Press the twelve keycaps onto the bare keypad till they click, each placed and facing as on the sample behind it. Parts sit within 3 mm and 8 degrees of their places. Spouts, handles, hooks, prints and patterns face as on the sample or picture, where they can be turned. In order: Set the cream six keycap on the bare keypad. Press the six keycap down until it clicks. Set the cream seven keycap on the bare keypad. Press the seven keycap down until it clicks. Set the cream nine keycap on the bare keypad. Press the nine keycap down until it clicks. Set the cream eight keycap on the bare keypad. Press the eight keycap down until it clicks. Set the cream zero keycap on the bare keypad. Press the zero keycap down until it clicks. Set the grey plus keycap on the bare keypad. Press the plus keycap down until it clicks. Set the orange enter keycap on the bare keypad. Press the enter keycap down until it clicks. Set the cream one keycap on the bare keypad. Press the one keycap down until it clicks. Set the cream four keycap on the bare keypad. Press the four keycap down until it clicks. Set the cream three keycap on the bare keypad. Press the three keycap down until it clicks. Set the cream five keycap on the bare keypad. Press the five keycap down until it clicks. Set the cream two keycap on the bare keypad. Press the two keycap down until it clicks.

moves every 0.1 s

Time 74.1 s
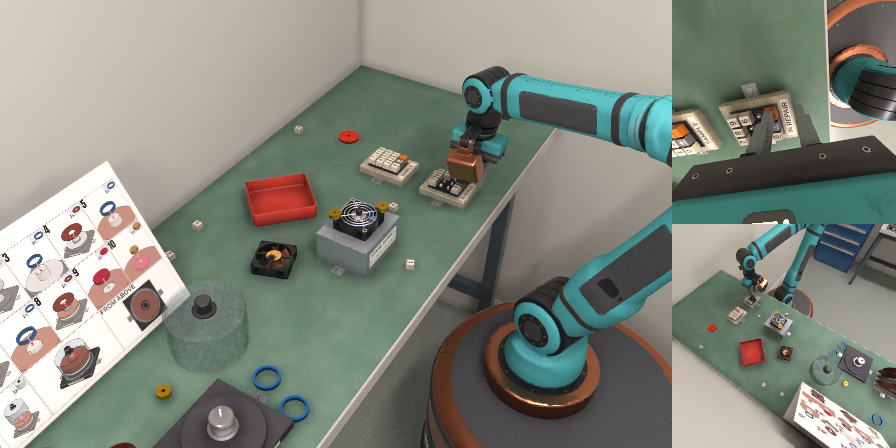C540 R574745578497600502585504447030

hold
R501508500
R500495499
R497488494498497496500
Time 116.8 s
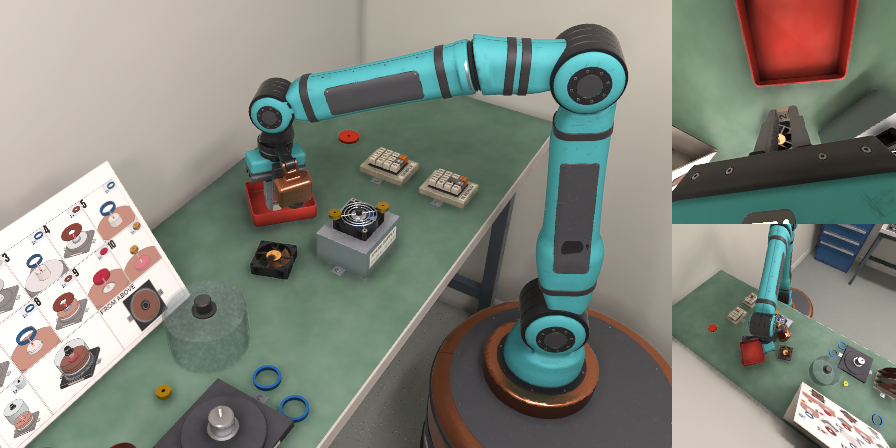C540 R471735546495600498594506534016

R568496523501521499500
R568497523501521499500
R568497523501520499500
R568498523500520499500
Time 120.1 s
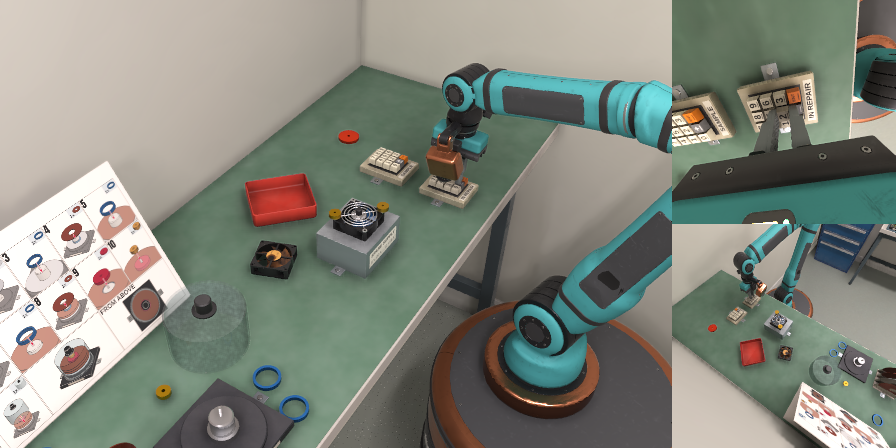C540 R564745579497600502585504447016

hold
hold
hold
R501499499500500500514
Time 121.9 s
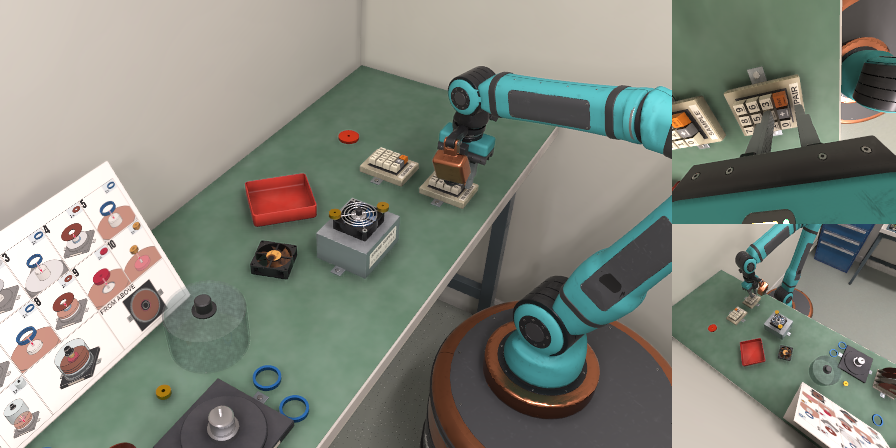C540 R568745577498600501585502447030

hold
hold
hold
R501508500497500496540
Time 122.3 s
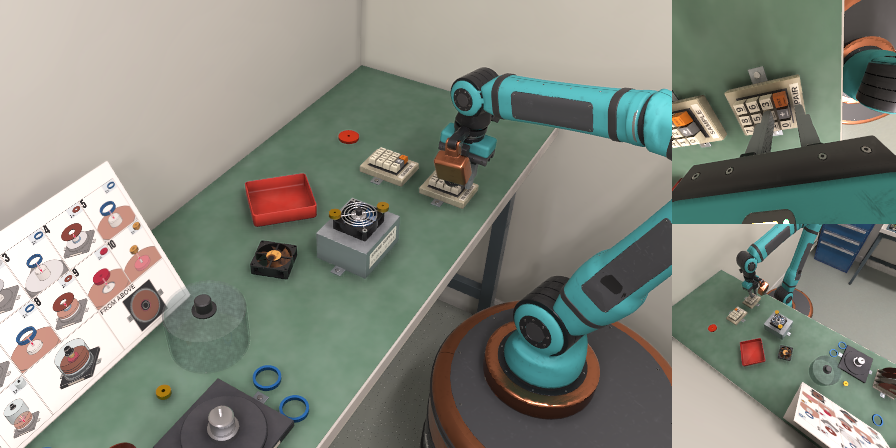C540 R568745577496600502585504447030

R501494499497500496540
R499484501498500497540
R498474501499500498540
R501464500500500499535
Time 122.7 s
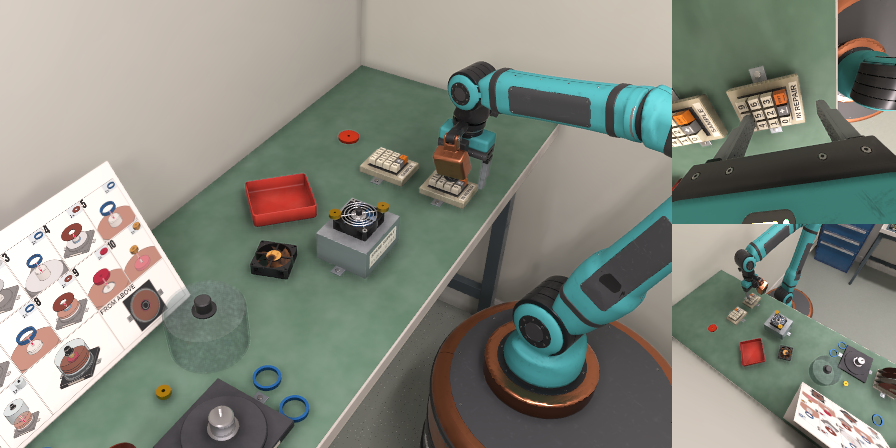C540 R568741577499600500585501447097

R500458500
R500459500
R500467499
R501481499
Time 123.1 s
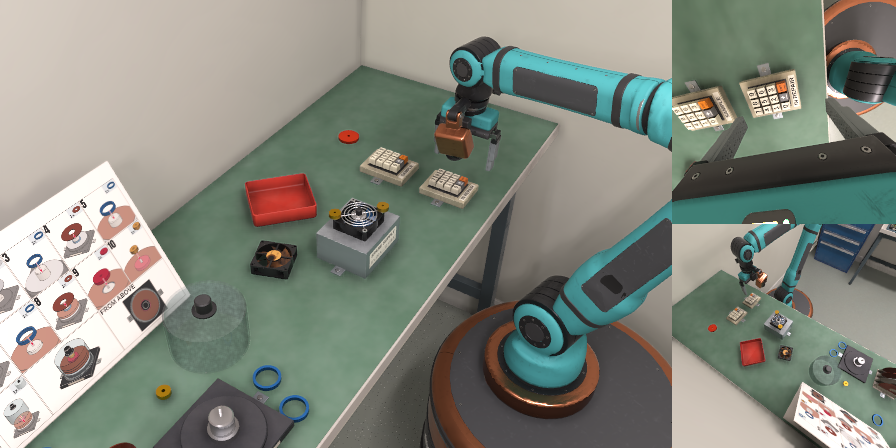C540 R568728577500600500585501447110

hold
R501498500
R500499500
hold
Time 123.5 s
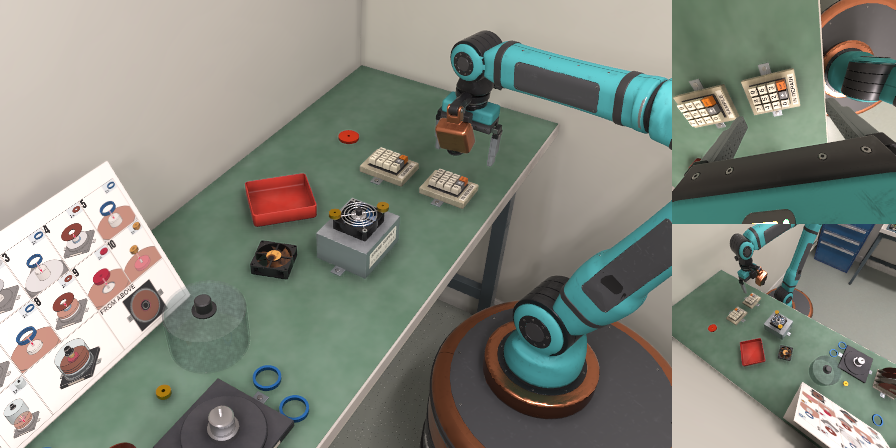C540 R568726577500600500585500447110

hold
hold
hold
hold
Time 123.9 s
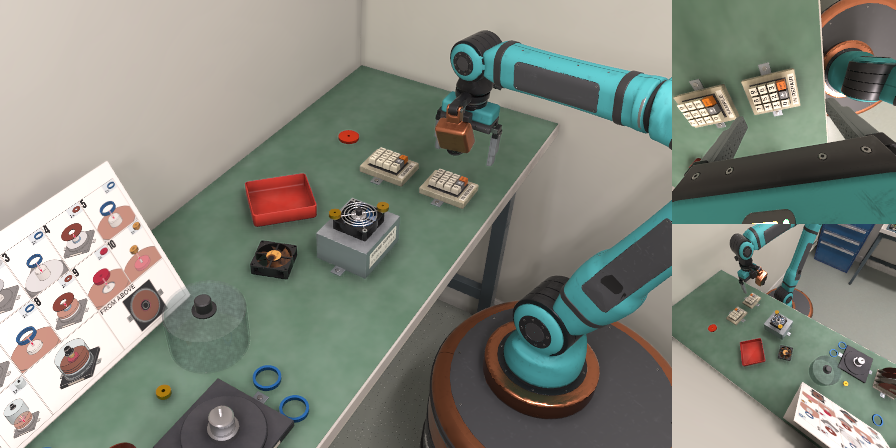C540 R568726577500600500585500447110

hold
hold
hold
hold
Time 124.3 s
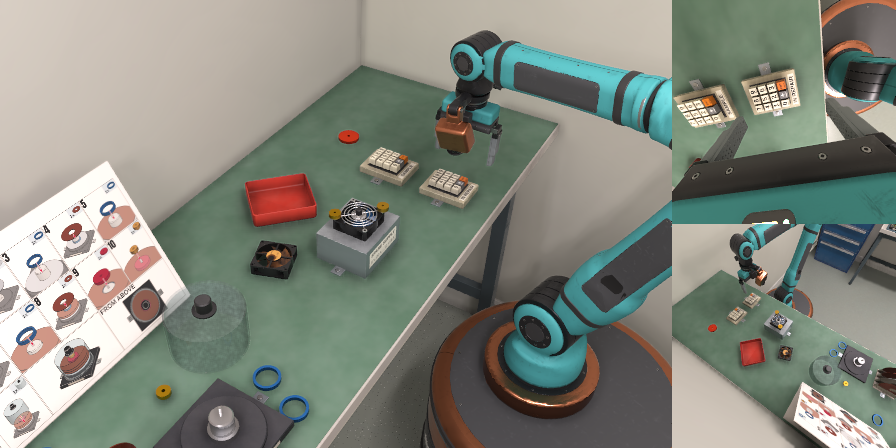C540 R568726577500600500585500447110

done
